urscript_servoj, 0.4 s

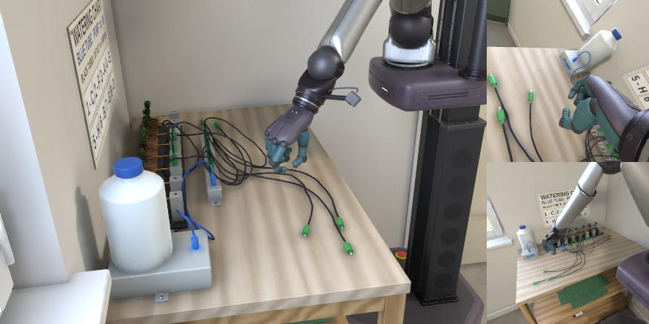R joints -59 42 -19 98 11 5 4, 484 391 983, 4 -4 -100, 83 55 1, 11, tips 17 29 107, 18 66 108, 6 43 74, -10 40 66, -21 39 60. Torso joints 772. Base. Camera 682 1354 1493, -9 -89 -44, -99 13 -5
servoj([-1.0231, 0.7355, -0.3305, 1.7089, 0.1860, 0.0918, 0.0648])
rq_move(226)
set_thumb([0.017, 0.029, 0.107])
set_index([0.018, 0.066, 0.108])
set_middle([0.006, 0.043, 0.074])
set_ring([-0.010, 0.040, 0.066])
set_little([-0.021, 0.039, 0.060])
set_torso([0.772])
set_base([0.000, 0.000, 0.0000])

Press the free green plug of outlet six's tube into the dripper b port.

servoj([-1.4155, 0.9468, -0.5582, 1.6841, 0.5862, 0.0247, 0.5679])
rq_move(227)
set_index([0.017, 0.066, 0.108])
set_middle([0.007, 0.044, 0.074])
set_little([-0.021, 0.039, 0.059])
set_base([0.000, 0.000, -0.0004])
